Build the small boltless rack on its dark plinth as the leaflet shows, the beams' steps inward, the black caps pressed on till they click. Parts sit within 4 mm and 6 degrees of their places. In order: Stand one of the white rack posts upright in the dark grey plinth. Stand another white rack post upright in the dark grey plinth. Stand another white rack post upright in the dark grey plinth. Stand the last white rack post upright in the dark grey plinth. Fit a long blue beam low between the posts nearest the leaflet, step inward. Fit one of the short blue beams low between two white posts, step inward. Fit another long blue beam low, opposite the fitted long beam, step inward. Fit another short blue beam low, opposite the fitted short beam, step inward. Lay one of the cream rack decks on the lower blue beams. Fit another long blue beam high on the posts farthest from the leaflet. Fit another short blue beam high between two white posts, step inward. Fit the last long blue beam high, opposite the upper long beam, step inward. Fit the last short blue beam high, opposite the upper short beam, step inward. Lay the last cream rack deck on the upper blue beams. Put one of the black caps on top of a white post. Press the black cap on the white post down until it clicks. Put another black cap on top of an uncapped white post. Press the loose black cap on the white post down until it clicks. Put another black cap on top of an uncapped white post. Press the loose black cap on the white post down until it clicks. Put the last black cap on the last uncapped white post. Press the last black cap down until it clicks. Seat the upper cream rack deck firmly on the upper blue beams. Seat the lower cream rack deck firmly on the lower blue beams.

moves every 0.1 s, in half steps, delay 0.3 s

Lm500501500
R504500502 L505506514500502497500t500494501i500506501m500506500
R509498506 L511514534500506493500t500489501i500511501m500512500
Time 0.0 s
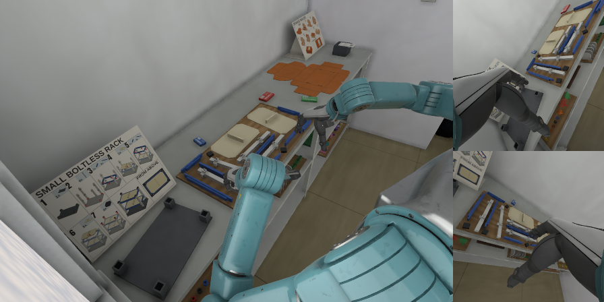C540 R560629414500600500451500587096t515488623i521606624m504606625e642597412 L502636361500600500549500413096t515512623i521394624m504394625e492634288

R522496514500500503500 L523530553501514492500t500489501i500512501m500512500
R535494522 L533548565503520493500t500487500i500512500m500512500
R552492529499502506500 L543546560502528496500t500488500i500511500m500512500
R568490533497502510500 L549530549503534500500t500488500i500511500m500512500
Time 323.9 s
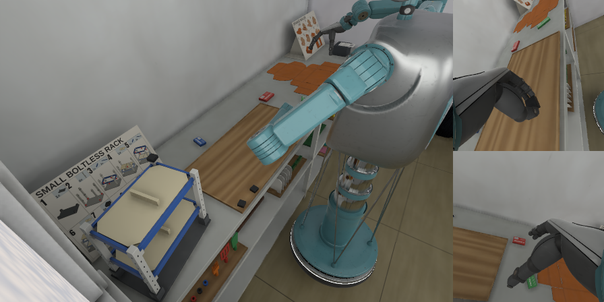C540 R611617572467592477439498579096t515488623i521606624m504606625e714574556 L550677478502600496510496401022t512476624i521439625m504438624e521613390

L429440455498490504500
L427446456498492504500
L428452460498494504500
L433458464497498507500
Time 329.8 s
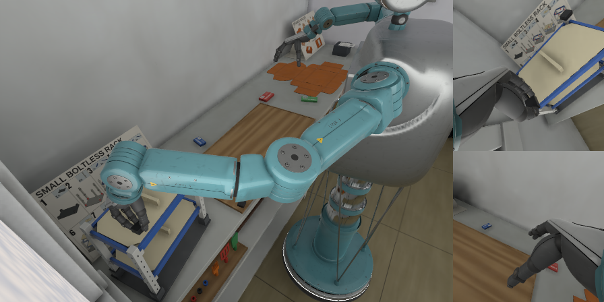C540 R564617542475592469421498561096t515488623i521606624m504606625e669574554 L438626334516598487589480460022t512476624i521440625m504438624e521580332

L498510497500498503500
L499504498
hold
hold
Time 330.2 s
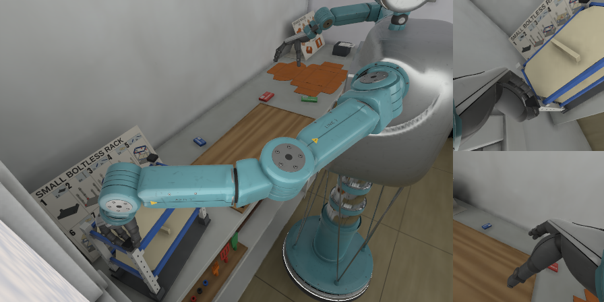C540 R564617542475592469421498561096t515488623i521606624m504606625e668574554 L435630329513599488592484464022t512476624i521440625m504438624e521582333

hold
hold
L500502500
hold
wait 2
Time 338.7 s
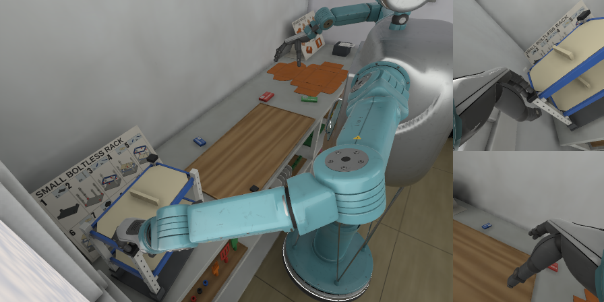C540 R564617542475592469421498561096t515488623i521606624m504606625e668574554 L442632326483598506592518464040t515481625i522426625m504426627e541572315

L497494500m501498497
L498494501m501500500
hold
hold
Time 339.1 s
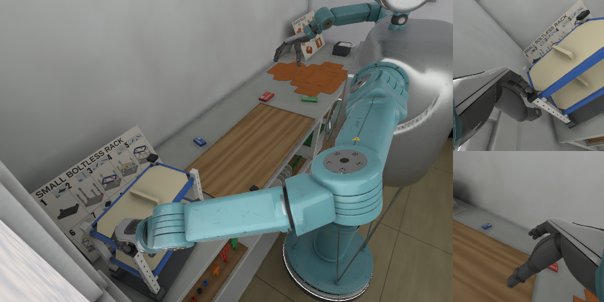C540 R564617542475592469421498561096t515488623i521606624m504606625e668574554 L442632325485599506592516464041t515481625i521425625m503424625e540572315

hold
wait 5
L505476504502498499500t500501500m500501500
L512454514
L528452536501496494500
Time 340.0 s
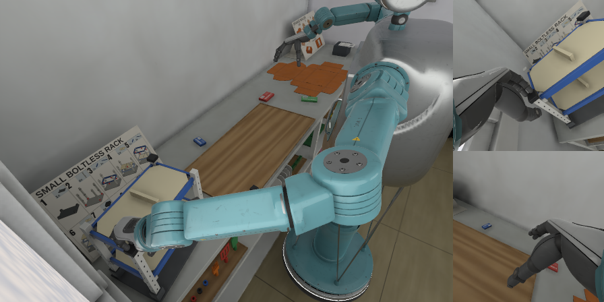C540 R564617542475592469421498561096t515488623i521606624m504606625e668574554 L442631326485599506592516464041t515481625i521425625m504424625e540572315

L544470559504496488500
L554502572502502482500
L559528576498508477500e506490498
L568538575497512475500
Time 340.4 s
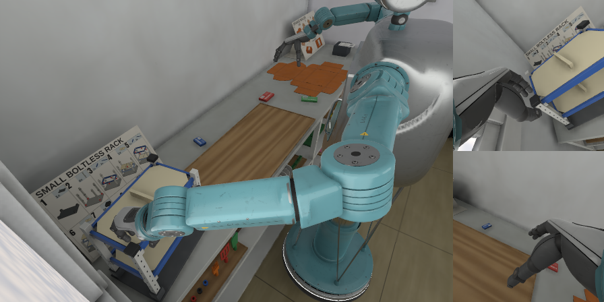C540 R564617542475592469421498561096t515488623i521606624m504606625e668574554 L446623331488599506593513466041t515481625i521425625m504425625e545565313

L574532573497514475500
L578530572495516476500
L578530572495516476500
L577534571495516479500
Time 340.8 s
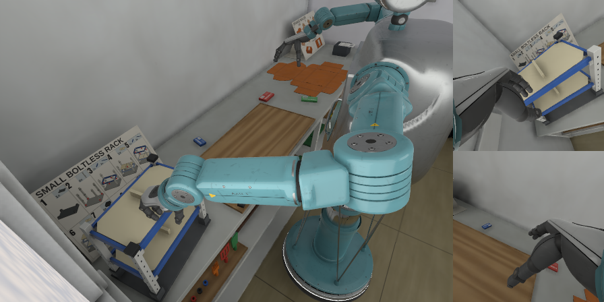C540 R564617542475592469421498561096t515488623i521606624m504606625e668574554 L462629348507600505591496459041t515481625i521425625m504425625e546562313

L577538571495516482500
L575542572494516485500
L572544571496516488500
L572546571497514490500
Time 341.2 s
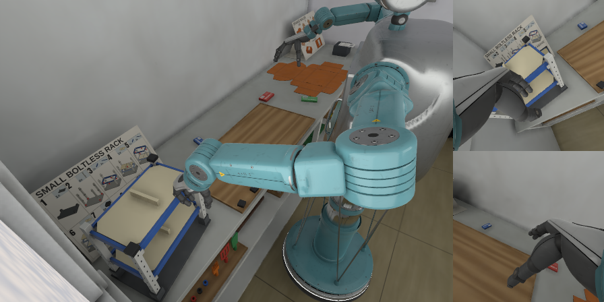C540 R564617542475592469421498561096t515488623i521606624m504606625e668574554 L477635361520598500585482451041t515481625i521425625m504425625e546561313

L571548572497514492500
L566552573497512495500
L563554575498512497500
L559558576497512500500
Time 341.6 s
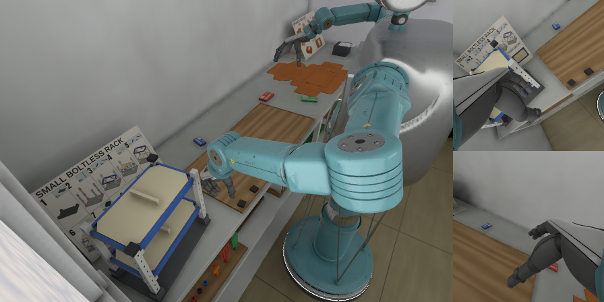C540 R564617542475592469421498561096t515488623i521606624m504606625e668574554 L493644376528596494578473443041t515481625i521425625m504425625e542567314

L557560577498512501500
L553562578500512503500
L547564577499510506500
L541568579501508509500
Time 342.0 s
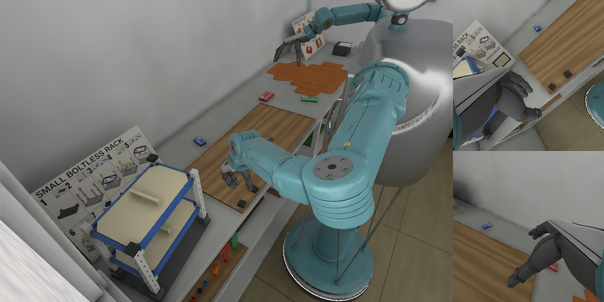C540 R564617542475592469421498561096t515488623i521606624m504606625e668574554 L506656392529595489572471437041t515481625i521425625m504425625e536584318

L534570579504508512500
L524566579505506518500
L515560577509502523500
L506552564513498525500
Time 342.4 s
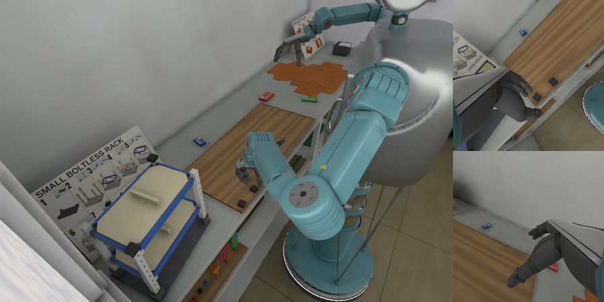C540 R564617542475592469421498561096t515488623i521606624m504606625e668574554 L515670408524596487569474432041t515481625i521425625m504425625e534606328

L500546544516496523500
L498540526513496518500
L502534513509496513500
L503522508506498508500
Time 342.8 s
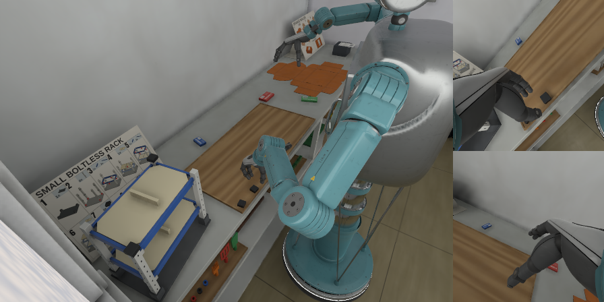C540 R564617542475592469421498561096t515488623i521606624m504606625e668574554 L517682423508599494571490430041t515481625i521425625m504425625e539622337

L501512504
L500504503501500502500
hold
hold
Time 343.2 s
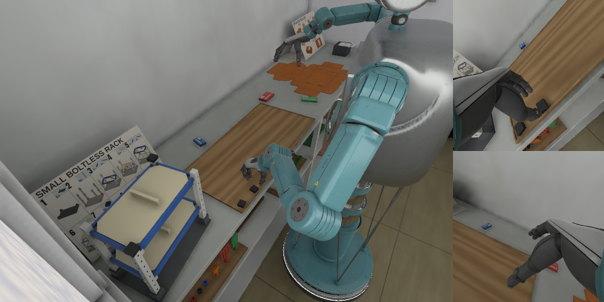C540 R564617542475592469421498561096t515488623i521606624m504606625e668574554 L517688426500600500573500432041t515481625i521425625m504425625e542626338

hold
L499516498
L499534498
L499544498
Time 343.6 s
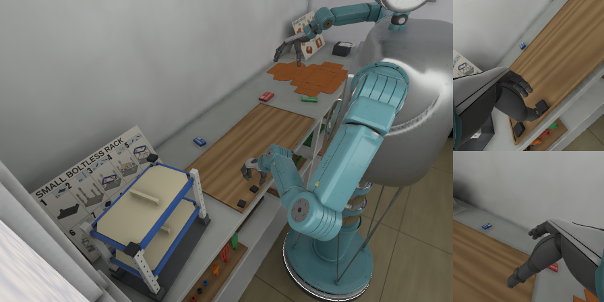C540 R564617542475592469421498561096t515488623i521606624m504606625e668574554 L517689426500600500573500432041t515481625i521425625m504425625e543626338

L500540500e504510509
L500532500
L500522500
L500514500
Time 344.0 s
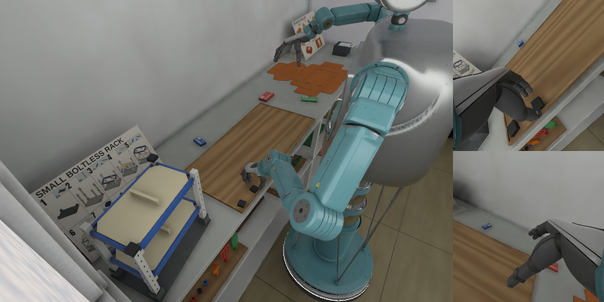C540 R564617542475592469421498561096t515488623i521606624m504606625e668574554 L517696426500600500573500431041t515481625i521425625m504425625e544628339

hold
L500502500
hold
hold
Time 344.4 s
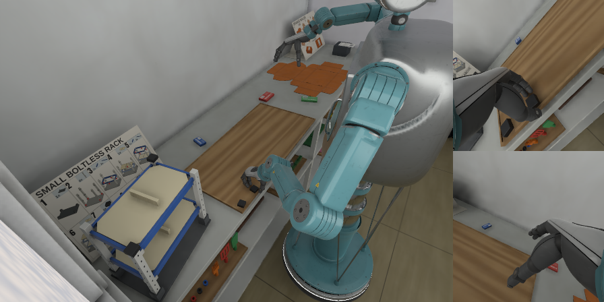C540 R564617542475592469421498561096t515488623i521606624m504606625e668574554 L517700426500600500573500432041t515481625i521425625m504425625e545629340

hold
Lt500490500i500510500m500510500
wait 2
Lt500493499
Lt500491498i499503500m500502500
Lt499489497i499504500m500503499
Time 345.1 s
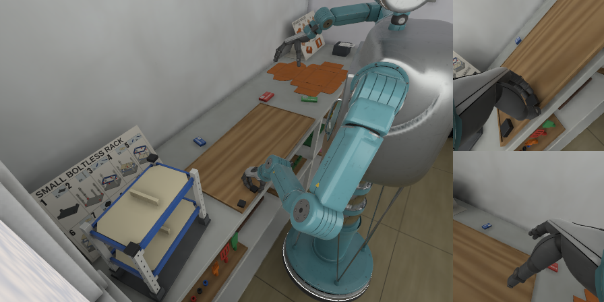C540 R564617542475592469421498561096t515488623i521606624m504606625e668574554 L517700426500600500573500432025t515474625i521434625m504434625e545629340

Lt499488497i499506500m500504499
Lt499487497i500508499m500505499
Lt500487497i500509498m500507498
Li500510497m500507498
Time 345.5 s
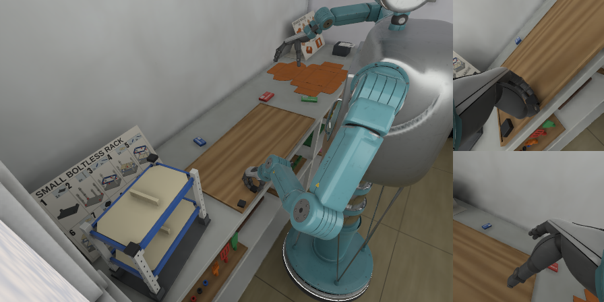C540 R564617542475592469421498561096t515488623i521606624m504606625e668574554 L517700426500600500573500432023t515472624i521434626m504434626e545629340

Lt500486496i500510496m500508497
Lt501485496i500509496
hold
L500488500
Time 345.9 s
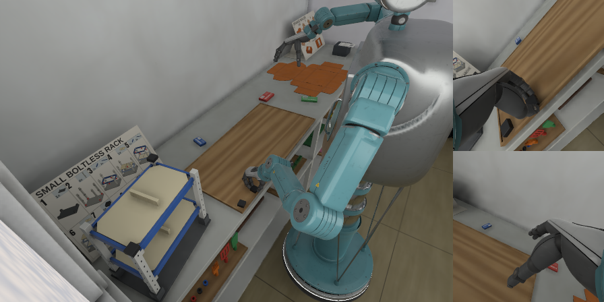C540 R564617542475592469421498561096t515488623i521606624m504606625e668574554 L517700426500600500573500432022t515472625i521435626m504435626e545629340

L500464500
L496440498
L494426495500498497500
L490416493500496497500
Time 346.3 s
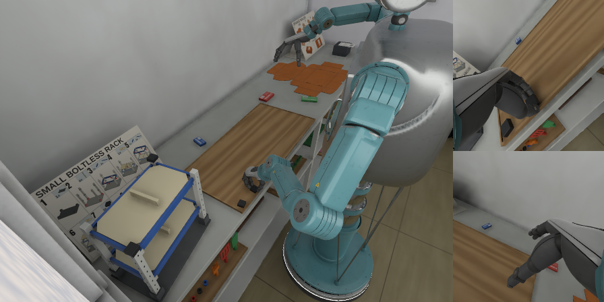C540 R564617542475592469421498561096t515488623i521606624m504606625e668574554 L517698426500600500573500432022t515472625i521435625m504436625e544628339

L483404490500496497500
L475396486501494494500
L471394479501494494500e462436478
L464396474501494494500
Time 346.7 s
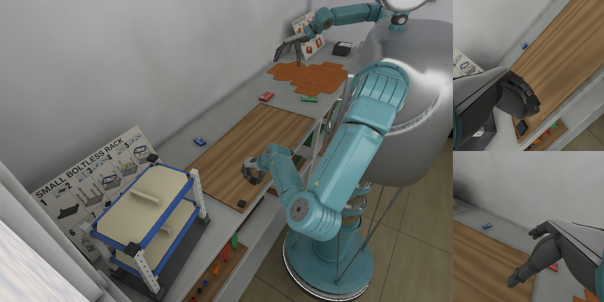C540 R564617542475592469421498561096t515488623i521606624m504606625e668574554 L516682425501600501574500433022t515472625i521435625m504436625e539621335

L456400470501494494500
L450404467501494494500
L445408463501492494500
L440414460501492494500
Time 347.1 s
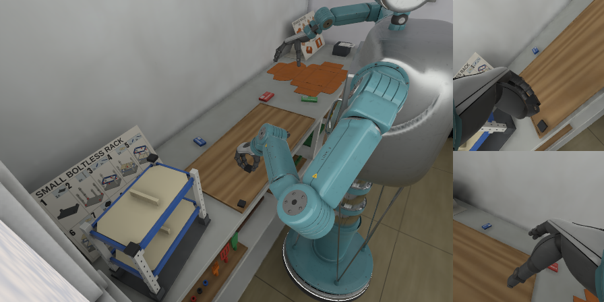C540 R564617542475592469421498561096t515488623i521606624m504606625e669574554 L509660420505600502577498436022t515472625i521435625m504436625e533607330

L433420454503492493500
L427428449503492493500
L423436447503492493500
L418446443501490492500
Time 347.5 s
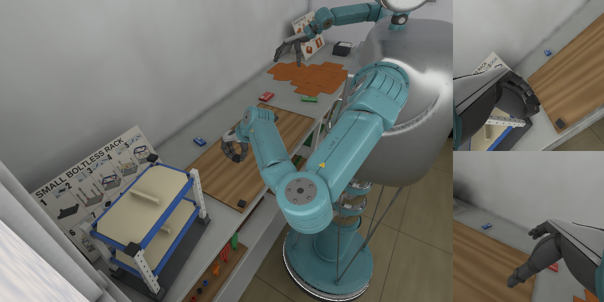C540 R564617542475592469421498561096t515488623i521606624m504606625e668574554 L497641412508600503580495440022t515472625i521435625m504436625e531593324

L414458441501488492500
L417474441501488492500
L424492448501488492500
L443508462503490493500
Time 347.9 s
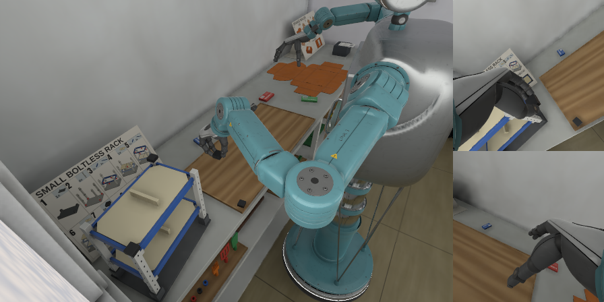C540 R564617542474592469421498561096t515488623i521606624m504606625e669574554 L481628401514599505584491446022t515472625i521435625m504436625e531586322

L469524478502494496500
L489524491499496498500
L496518498
hold
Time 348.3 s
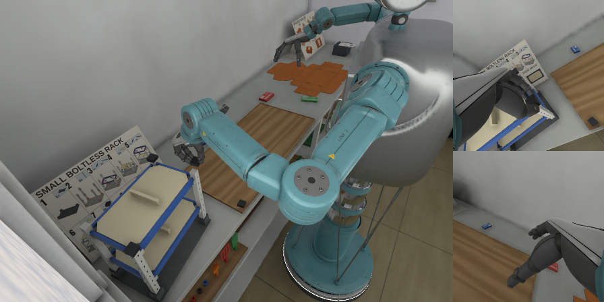C540 R564617542475592469421498561096t515488623i521606624m504606625e668574554 L467627391519598509587487452022t515472625i521435625m504436625e530588324

L500504500
L500502500
hold
hold
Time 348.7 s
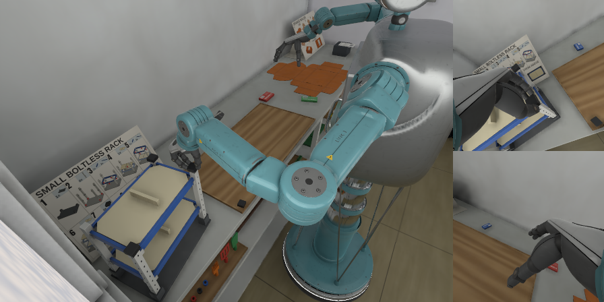C540 R564617542475592469421498561096t515488623i521606624m504606625e668574554 L466630391519598508587487453022t515472625i521435625m504436625e529589325

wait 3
L497502500500500497500
L496506501499500496500
L497508500
L499506498
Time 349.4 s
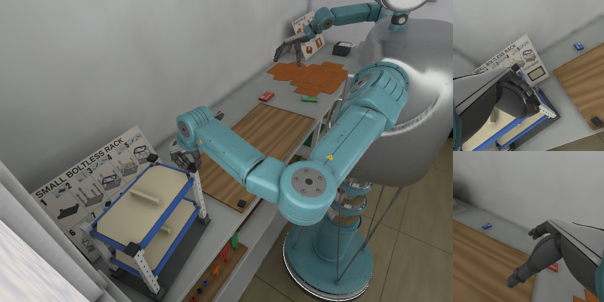C540 R564617542475592469421498561096t515488623i521606624m504606625e668574554 L466630390519598508587486453022t515472625i521435625m504436625e529589325

hold
L500502500
L503502500
L504502502
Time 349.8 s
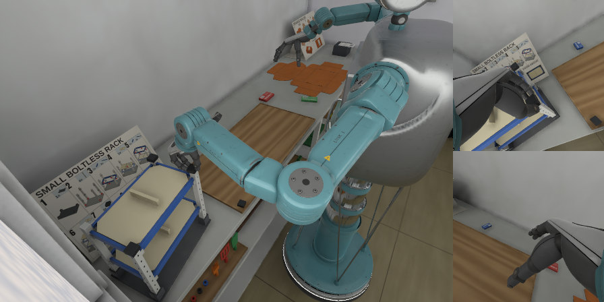C540 R564617542475592469421498561096t515488623i521606624m504606625e668574554 L465631390521597508587485453022t515472625i521435625m504436625e529590326

L504502502
hold
L503502500497500507500
L504504502496500515500
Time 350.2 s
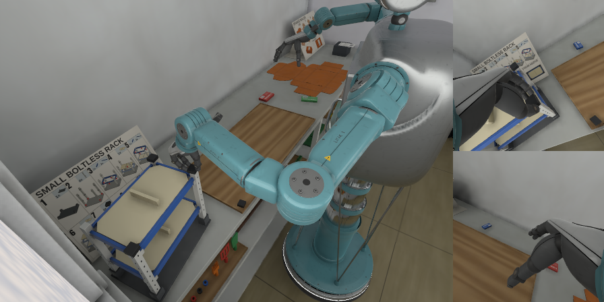C540 R564617542475592469421498561096t515488623i521606624m504606625e668574554 L466632391521597508587485453022t515472625i521435625m504436625e529590326

L506506501493500522500
L506506501493500522500
L503504500494500516500
L501504502496500512500
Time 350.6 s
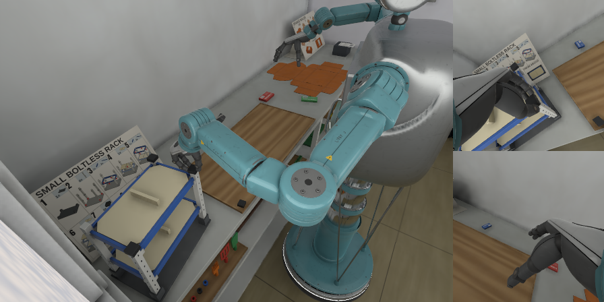C540 R564617542475592469421498561096t515488623i521606624m504606625e668574554 L466632391514599506588490453022t515472625i521435625m504436625e531588323

L501502502499500508500
L503500500498500504500
hold
L500500500
